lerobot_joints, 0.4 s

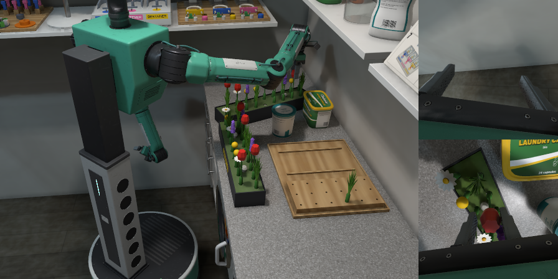R joints 71 34 -54 55 63 -101 56, 760 -391 1103, -1 0 -100, -67 -74 1, 39. L joints 33 4 -137 46 -140 90 -50, 330 286 586, 24 86 -44, 59 -49 -64, 110. Torso joints 798. Base. Camera -894 -1175 1939, 65 52 -56, 62 -79 -2
{"right_j1.pos": 71.2, "right_j2.pos": 33.8, "right_j3.pos": -54.4, "right_j4.pos": 54.8, "right_j5.pos": 62.8, "right_j6.pos": -100.5, "right_j7.pos": 55.9, "right_grip.pos": 35, "left_j1.pos": 33.5, "left_j2.pos": 3.8, "left_j3.pos": -136.9, "left_j4.pos": 46.4, "left_j5.pos": -140.4, "left_j6.pos": 90.1, "left_j7.pos": -49.9, "left_grip.pos": 100, "t1.pos": 798.0, "forward.pos": 0.0, "left.pos": 0.0, "turn_left.pos": 0.0}

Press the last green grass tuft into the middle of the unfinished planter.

{"right_j1.pos": 73.9, "right_j2.pos": 34.1, "right_j3.pos": -53.5, "right_j4.pos": 55.6, "right_j5.pos": 63.1, "right_j6.pos": -104.1, "right_j7.pos": 56.1, "right_grip.pos": 35, "left_j1.pos": 33.4, "left_j2.pos": 3.7, "left_j3.pos": -136.9, "left_j4.pos": 46.4, "left_j5.pos": -140.4, "left_j6.pos": 90.1, "left_j7.pos": -49.9, "left_grip.pos": 100, "t1.pos": 798.0, "forward.pos": -0.1, "left.pos": 0.0, "turn_left.pos": 0.0}
